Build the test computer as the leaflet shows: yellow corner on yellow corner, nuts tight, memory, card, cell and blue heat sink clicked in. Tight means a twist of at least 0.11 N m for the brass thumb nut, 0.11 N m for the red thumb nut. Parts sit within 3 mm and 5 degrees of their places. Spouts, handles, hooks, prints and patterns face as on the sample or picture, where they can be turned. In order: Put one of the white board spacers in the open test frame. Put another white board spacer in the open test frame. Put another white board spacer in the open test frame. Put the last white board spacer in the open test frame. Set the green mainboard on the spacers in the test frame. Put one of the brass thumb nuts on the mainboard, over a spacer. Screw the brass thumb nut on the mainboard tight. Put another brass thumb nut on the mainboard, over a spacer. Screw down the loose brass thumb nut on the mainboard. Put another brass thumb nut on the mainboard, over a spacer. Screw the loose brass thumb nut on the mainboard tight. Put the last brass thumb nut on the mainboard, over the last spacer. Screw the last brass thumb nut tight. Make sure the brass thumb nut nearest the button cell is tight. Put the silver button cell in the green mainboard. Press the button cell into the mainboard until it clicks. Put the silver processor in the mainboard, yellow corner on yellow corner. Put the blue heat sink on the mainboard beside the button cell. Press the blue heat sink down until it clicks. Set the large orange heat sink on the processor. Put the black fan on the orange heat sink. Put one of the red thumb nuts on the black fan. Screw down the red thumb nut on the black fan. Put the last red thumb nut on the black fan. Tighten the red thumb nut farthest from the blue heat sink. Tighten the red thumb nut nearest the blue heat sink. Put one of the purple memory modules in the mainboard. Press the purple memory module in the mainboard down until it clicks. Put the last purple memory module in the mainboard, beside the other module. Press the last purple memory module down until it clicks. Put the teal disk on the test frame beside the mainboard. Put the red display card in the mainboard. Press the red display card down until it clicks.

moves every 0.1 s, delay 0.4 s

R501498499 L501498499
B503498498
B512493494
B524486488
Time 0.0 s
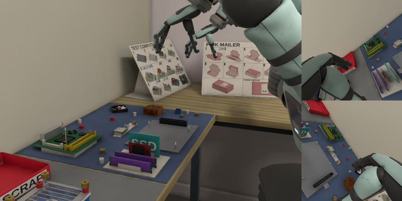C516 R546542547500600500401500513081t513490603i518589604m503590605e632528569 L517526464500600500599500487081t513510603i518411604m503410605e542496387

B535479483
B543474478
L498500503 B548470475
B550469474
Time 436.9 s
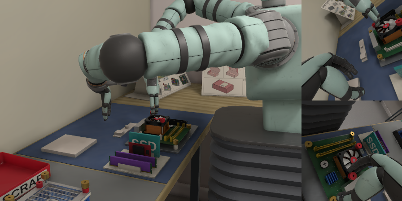C516 R500586534503594534498534406050t512510605i524574605m506572605e537496586 L465579489500600500507500400028t513481605i520440606m506441605e488522398

R525496512i500499500
R508498514
R486499507
R474500503
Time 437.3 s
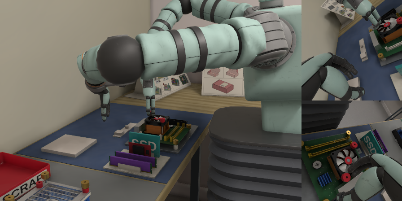C516 R504587532502594534498534406045t512510605i519568605m505568605e536493584 L464579489501600500507500400028t513481605i520440606m506441605e488522398

R473500501m498492500
R491500492m499491500
R512500484i496492500m500498500
R524498496
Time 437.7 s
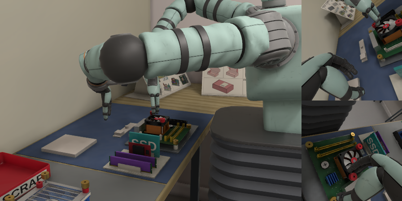C516 R501586534502594534498534406050t512510605i523570606m506574605e537495586 L465579489500600500507500400028t513481605i520440606m506441605e488522398

R525498512i499499500m500502500e512493512
R507498513i500501500e506499507
R486499507
R474500503m499496500
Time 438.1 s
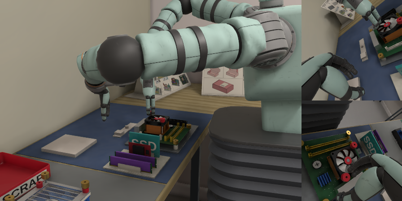C516 R504587532502594534497534406045t512510605i520567605m505568605e536494585 L464580489501600500507500400028t513481605i520440606m506441605e488522398

R473500501
R491500491i498496500m498491499
R514499483i498492500m500498500
R526498496i499497500
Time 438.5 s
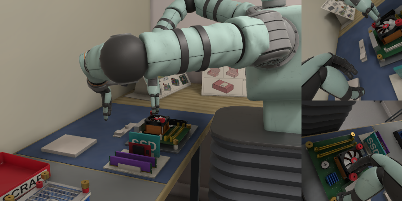C516 R499586534502594534498534406051t512510605i523575605m506571606e537495586 L465579489500600500507500400028t513481605i520440606m506441605e488522398

R526498513i500499500m500501500e513494513
R507498514i500501500m500501500e507500509
R485499507e496507498
R473500503
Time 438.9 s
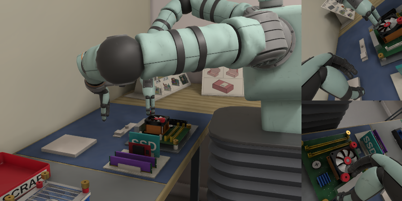C516 R503587531502594534498534406045t512510605i520568605m505567605e536493584 L464580489501600500507500400028t513481605i520440606m506441605e488522398

R472500501m497492499
R491500491m498491499
R515500483i498492500m500498500
R526498496i499497500
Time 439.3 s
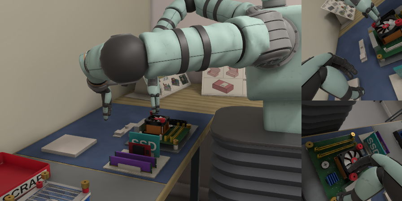C516 R501586534502594534498534406051t512510605i522572605m507575606e537495585 L465579489500600500507500400028t513481605i520440606m506441605e488522398

R525497513i500499500
R507498514m500501500
R485499507e496506498
R473500503
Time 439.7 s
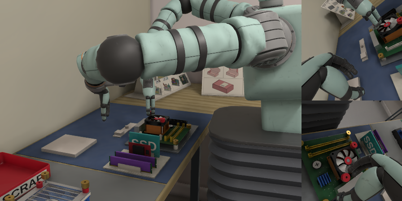C516 R504587532502594534497534406045t512510605i520568605m505568605e536493584 L465579489501600500507500400028t513481605i520440606m506441605e488522398

R470500500m495496500
R487501491i499500500m494490500
R507501482
R513499485i498496500m500499500
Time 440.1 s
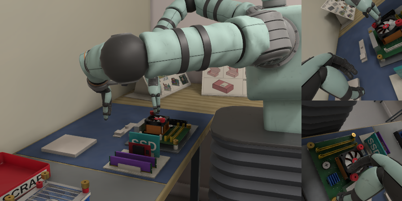C516 R502586534502594534499534406050t512510605i521568605m510576605e537495585 L466579489500600500507500400028t513481605i520440606m506441605e488522398

Ri499499500
R505497499
Rm500501500
R502499502
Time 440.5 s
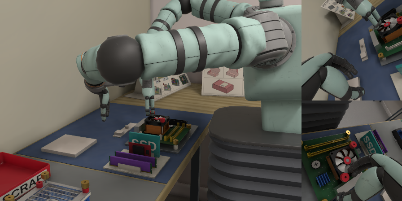C516 R500587529502594534498534406045t512510605i520568605m505567605e534494582 L464580489501600500507500400028t513481605i520440606m506441605e488522398

R512499511i501500500
R520498519
R506497514e508500509
R487498506e496504498
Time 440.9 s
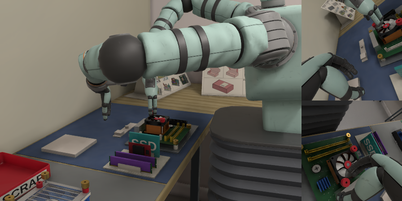C516 R502587530502594534497534406045t512510605i519568605m505568605e534493582 L465579489501600500507500400028t513481605i520440606m506441605e488522398

R475499502
R471499500m497497500
R486500490m493492500
R507501482m497493499
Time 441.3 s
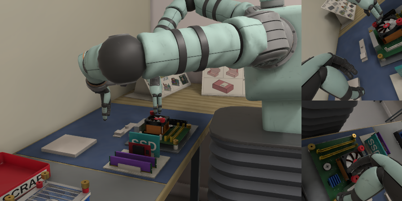C516 R505586535502594534498534406047t512510605i520568605m509571605e538493586 L465579489500600500507500400028t513481605i520440606m506441605e488522398

R513499486i498497500m499498500
R509497494m500501500
hold
Rm500501500
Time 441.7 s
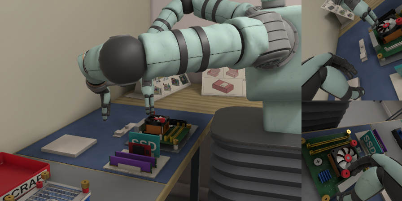C516 R500587530502594534498534406046t512510605i521569605m506568605e535494582 L464580489501600500507500400028t513481605i520440606m506441605e488523399

R501499502
R510499511
R518499519e514494514
R506498514e508499509
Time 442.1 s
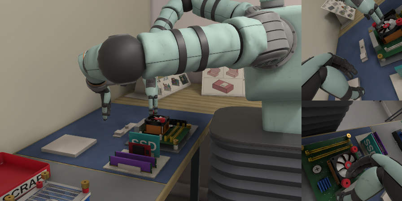C516 R502586529502594534497534406046t512510605i520568605m505568605e534493582 L465579489500600500507500400028t513481605i520440606m506441605e488522398

R487498506e497507501
R476500502
R472500500500501501500m497495500
R490501491m496490499
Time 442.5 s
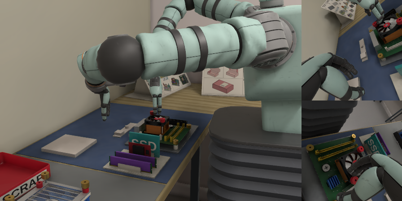C516 R506586534501594534498534406047t512510605i520568605m506570605e538492586 L465579489500600500507500400028t513481605i520440606m506441605e488522398

R510500482m499496500
R514498486i499496500m500499500
R509497494i500499500m500501500
hold
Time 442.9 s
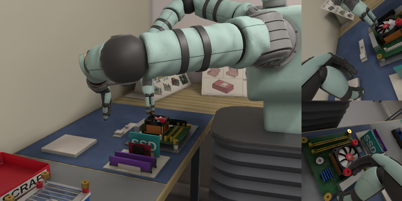C516 R499586532502594534498534406047t512510605i521571605m506568605e535495584 L465580489501600500507500400028t513481605i520440606m506441605e488522398

Ri500501500
hold
hold
R500499500
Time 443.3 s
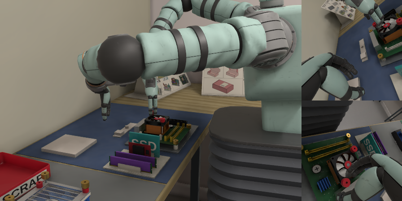C516 R502586529501594534497534406045t512510605i520568605m505568605e535493582 L465579489500600500507500400028t513481605i520440606m506441605e488522398

R500499500
hold
hold
hold
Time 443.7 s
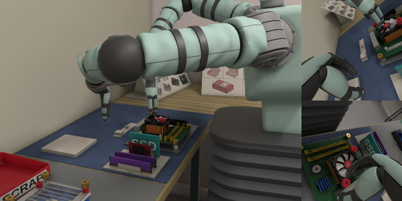C516 R502586529502594534497534406046t512510605i520568605m505568605e535493582 L465579489501600500507500400028t513481605i520440606m506441605e488522398

R501496501495499500500t500503500i500497500m500497500
R501493502488497499500t500508500i500492500m500492500
R501496503479495499500t500506500i500494500m500494500
R500500505473494500500t501512498i500494499m500495499
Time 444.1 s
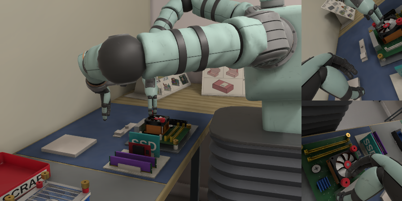C516 R502586529501594534497534406046t512510605i520568605m505568605e534493582 L465579489501600500507500400028t513481605i520440606m506441605e488522398

R500501505481496501500t500501500i500498500m500499500
R500500503t500504500i500495500m500496500
Rt500502501e499500499
Rt500502500i500498500m500498500
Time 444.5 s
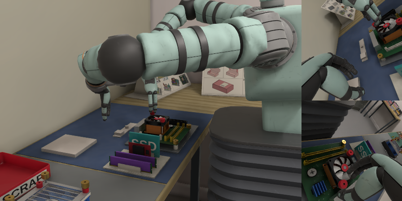C516 R501586529501600502504502400030t513519604i520561605m505561605e543506595 L465579489501600500507500400028t513481605i520440606m506441605e488522398

Rt502519495i499491498m500492498
Rt500501500i500499500m500499500
Rt501511497i500495499m500495499
R502498500t499492502i501503501m500502501
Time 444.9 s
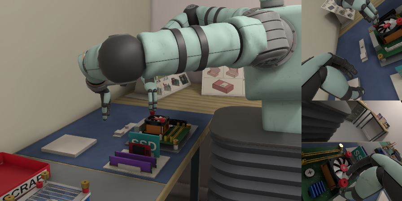C516 R501586529501600500505500400024t513521605i520557605m505558605e544508596 L465579489501600500507500400028t513481605i520440606m506441605e488522398

R503498500
hold
hold
Ri500501500
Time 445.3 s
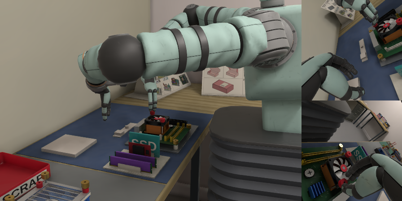C516 R501586530501600500505500400012t514529603i520553605m505554604e544508596 L465579489501600500507500400028t513481605i520440606m506441605e488522398

hold
Re500508501
R501498499e504519505
Re506527506
Re508530506
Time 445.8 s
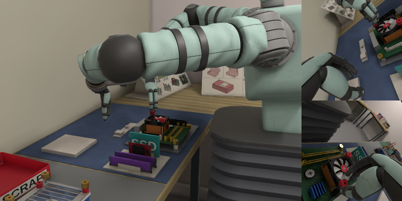C516 R501586530501600500505500400022t513522605i520556605m505556605e545508597 L465579489501600500507500400028t513481605i520440606m506441605e488522398

Re508531504
Re508532502
Re506527500
hold
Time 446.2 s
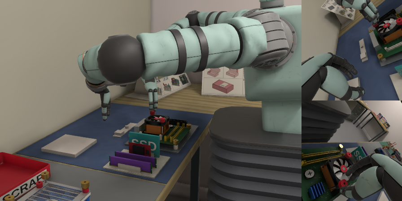C516 R501585529501600500505500400022t513522605i520557605m505556605e548518599 L465579489501600500507500400028t513481605i520440606m506441605e488522398

hold
R501499500
hold
hold
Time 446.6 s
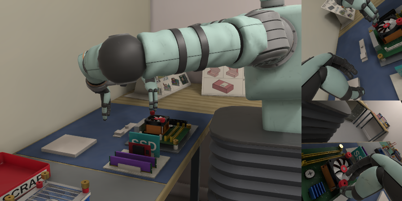C516 R501585529501600500505500400022t513522605i520557605m505556605e551528600 L465579489501600500507500400028t513481605i520440606m506441605e488522398

R501501499
R501505499
R501507500
R501507500
R501504500
hold
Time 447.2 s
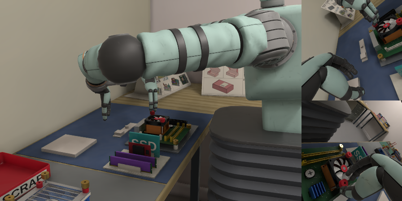C516 R501586529501600500505500400022t513522605i520557605m505556605e551529600 L465579489501600500507500400028t513481605i520440606m506441605e488522398

hold
hold
hold
hold
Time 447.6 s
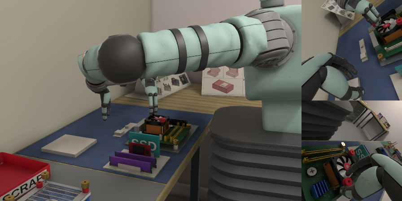C516 R501589530501600500505500400022t513522605i520557605m505556605e551530600 L465579489501600500507500400028t513481605i520440606m506441605e488522398

R501499499
hold
R501498499
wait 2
Rt500505500i500496500m500497500
Rt500506500i500495500m500496500
Rm500496500
Rt500505500i500495500m500496500
Rt500500499i500496500m500496500
Rt500505498i499498499m500498499
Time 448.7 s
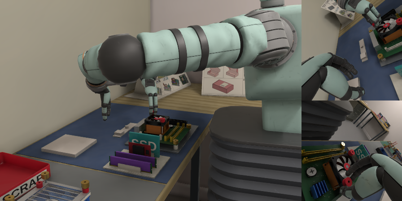C516 R501589529501600500505500400017t513525605i520554605m505554605e550530599 L465579489501600500507500400028t513481605i520440606m506441605e488522398

Rt501514495i499495498m500495497
R501499500t502522492i498492497m500492496
Rt503522492i499491497
Rm499491496
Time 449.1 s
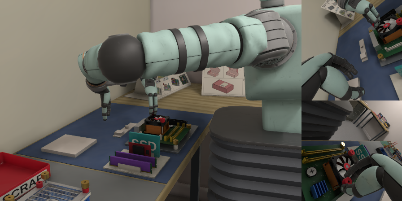C516 R501589529501600500505500400012t513527604i520550605m505552605e550530599 L465579489501600500507500400028t513481605i520440606m506441605e488522398

hold
Ri498492497
Rm500491496
R501498499500502500500
R501498499500508500500
R501498499500514500500
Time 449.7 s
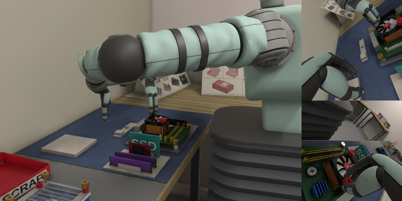C516 R501589530501600500505500400009t513529604i521549605m504551605e551530600 L465579489501600500507500400028t513481605i520440606m506441605e488522398

R501498499500517500500
R501498498500517500500
R501498499500517500500
R500499499500517500500
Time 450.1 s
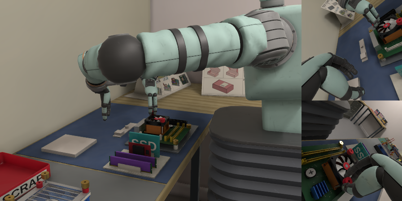C516 R501589530501600500494500400009t512529604i520549605m505551605e552530601 L465579489501600500507500400028t513481605i520440606m506441605e488522398

R500499499500517500500
R500498499500517500500t509519492m500489495
R500499499501517500500
R500499499501517500500
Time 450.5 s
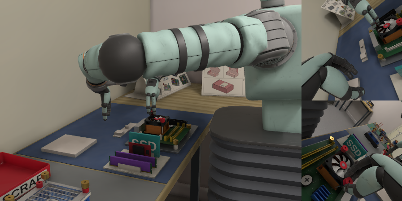C516 R502589529501600500465500406008t508530604i520549605m505552605e555528603 L465579489500600500507500400028t513481605i520440606m506441605e488522398

R500498499500517500500
R500499500500517500500
R499499501500517500500
R499498501501517500500
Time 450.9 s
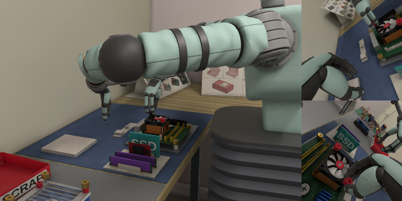C516 R502589529501600500444501417009t510529604i520548604m506552605e557527604 L465579489501600500507500400028t513481605i520440606m506441605e488522398

R499499501501518500500
R499499501500516501500
Rt498515494m498486493
Rt497515494i499496498m498489496
